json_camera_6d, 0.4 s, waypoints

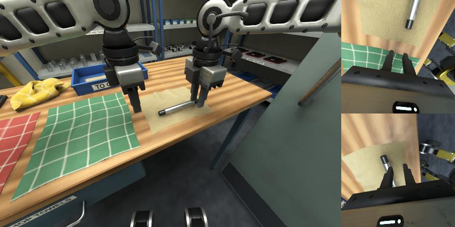R 87 -43 373, -1 73 68, 45 61 -65, 27. L -101 -25 328, -1 73 68, 45 61 -65, 25. Base. Head -3 43. Camera 1120, 0 -73 -68
{"right": {"position": [0.087, -0.043, 0.373], "rotation": [0.892, -0.305, 0.334, 0.452, 0.613, -0.648], "gripper": 0.027}, "left": {"position": [-0.101, -0.025, 0.328], "rotation": [0.891, -0.305, 0.338, 0.455, 0.611, -0.648], "gripper": 0.025}, "base": [0.000, 0.000, 0.000], "head": [-0.050, 0.751]}

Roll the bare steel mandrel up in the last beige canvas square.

{"right": {"position": [0.116, -0.037, 0.384], "rotation": [0.892, -0.306, 0.333, 0.452, 0.612, -0.649], "gripper": 0.024}, "left": {"position": [-0.049, 0.015, 0.325], "rotation": [0.891, -0.306, 0.336, 0.454, 0.603, -0.656], "gripper": 0.022}, "base": [0.000, 0.000, 0.000], "head": [-0.047, 0.751]}
